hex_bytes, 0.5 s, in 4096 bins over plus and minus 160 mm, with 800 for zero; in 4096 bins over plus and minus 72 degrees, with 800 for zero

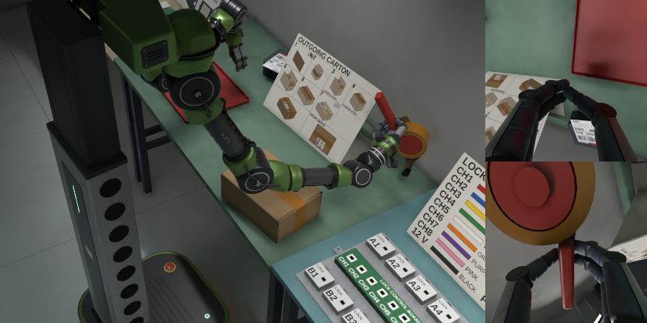R 486 1292 1528, 36 5 93, -74 62 26, 15, tips 0 -16 145, 12 17 146, -12 16 146. L 5 1354 1921, 24 94 -24, -43 33 84, 0, tips 0 4 144, 12 -4 147, -12 -6 146. Base. Camera 1513, 1 69 72, 100 -1 0

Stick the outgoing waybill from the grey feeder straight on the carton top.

87BAA481F6767C967DFF38008008008008008008008008008047FF7FD800800800FFB800800800800800800800800800800800800
